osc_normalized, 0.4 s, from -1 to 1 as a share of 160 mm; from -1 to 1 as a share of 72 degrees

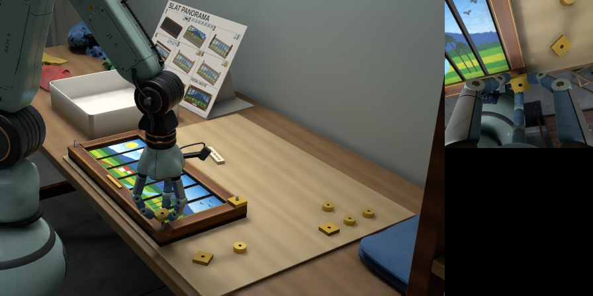R 194 -216 882, 0 0 -100, -69 -72 0, 34, tips 0 -25 147, 21 12 146, -22 13 146. Base. Camera -339 -1215 1561, 51 75 -43, 83 -55 2

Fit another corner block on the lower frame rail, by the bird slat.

[0.001, -0.001, -0.028, 0.000, 0.000, 0.000, 0.73, 0.000, 0.000, 0.000, 0.000, 0.000, 0.000, 0.000, 0.000, 0.000, 0.000, 0.000, 0.000]
